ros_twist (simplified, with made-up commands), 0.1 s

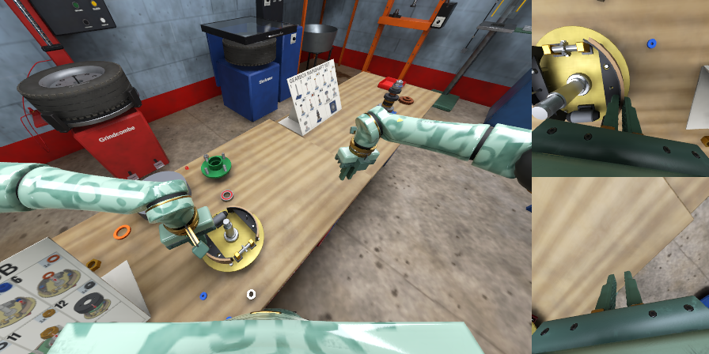R 535 -283 107, 0 0 -100, 16 -99 0, 16. L 309 181 92, -1 -1 -100, -45 89 0, 8. Base. Head 0 50. Camera 132 0 584, 64 0 -77, 0 -100 0

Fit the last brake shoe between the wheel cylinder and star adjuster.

right_twist: {linear: {x: 0.000, y: 0.000, z: 0.000}, angular: {x: 0.00, y: 0.00, z: 0.00}}
right_gripper: {position: 0.016}
left_twist: {linear: {x: 0.002, y: 0.000, z: -0.048}, angular: {x: 0.00, y: 0.00, z: 0.00}}
left_gripper: {position: 0.000}
cmd_vel: {linear: {x: 0.000, y: 0.000}, angular: {z: 0.00}}
head: {pan: 0.00, tilt: 0.00}
